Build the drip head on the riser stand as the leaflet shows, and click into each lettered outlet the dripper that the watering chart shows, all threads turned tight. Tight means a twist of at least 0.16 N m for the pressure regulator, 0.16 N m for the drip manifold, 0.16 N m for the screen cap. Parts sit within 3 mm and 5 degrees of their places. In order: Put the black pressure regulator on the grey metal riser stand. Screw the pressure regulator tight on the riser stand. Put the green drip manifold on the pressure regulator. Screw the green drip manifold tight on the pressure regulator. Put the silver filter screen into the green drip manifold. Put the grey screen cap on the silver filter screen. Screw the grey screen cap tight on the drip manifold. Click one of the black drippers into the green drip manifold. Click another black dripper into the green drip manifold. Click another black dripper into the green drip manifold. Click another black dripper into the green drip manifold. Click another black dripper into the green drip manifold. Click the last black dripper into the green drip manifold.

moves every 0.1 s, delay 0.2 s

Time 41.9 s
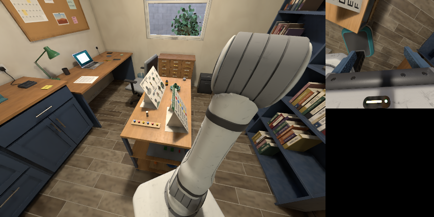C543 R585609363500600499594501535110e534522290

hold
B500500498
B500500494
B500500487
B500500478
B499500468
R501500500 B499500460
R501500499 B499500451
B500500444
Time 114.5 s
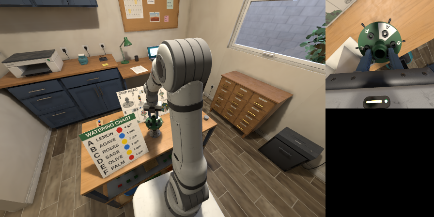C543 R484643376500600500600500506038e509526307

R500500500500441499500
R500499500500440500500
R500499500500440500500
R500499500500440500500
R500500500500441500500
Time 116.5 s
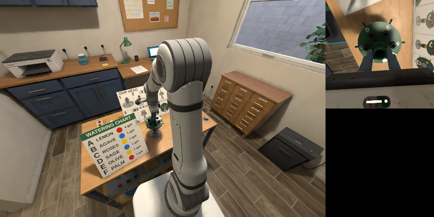C543 R484643376500600500475500597030e509526307

R500500500500559500500
R500500500500559501500
R500500500500559501500
R500500500500560501500
R500500500500560501500
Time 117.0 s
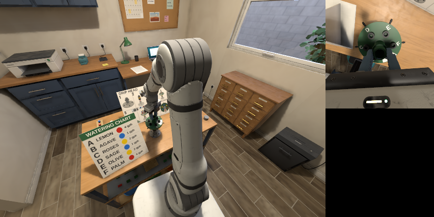C543 R484643376500600500569500573030e509526307

R500500500500559501500
R500500500500559501500
R500500500500559501500
R500500500500560501500
R500500500500559501500
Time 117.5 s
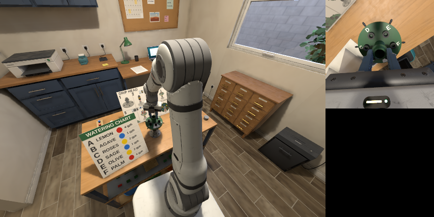C543 R485643376501600500597499477030e509526307

R500500500500559501500
R500500500500559501500
R500500500501560501500
R500500500501560501500
R500500500501559501500
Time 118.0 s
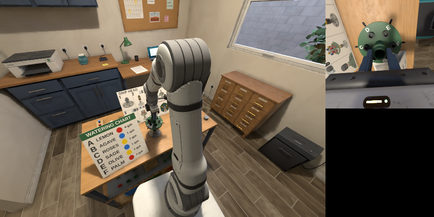C543 R485643376501600499530499405030e509526307

R500500500501559501500
R500500500500558500500
R500500500500550500500
R500500500500539500500
R500500500500523500500
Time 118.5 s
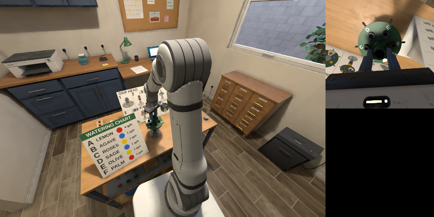C543 R484643376500600499434500425030e509526307

hold
hold
hold
R500500500500495500510
R500499500500488500508
R500499500500477500500
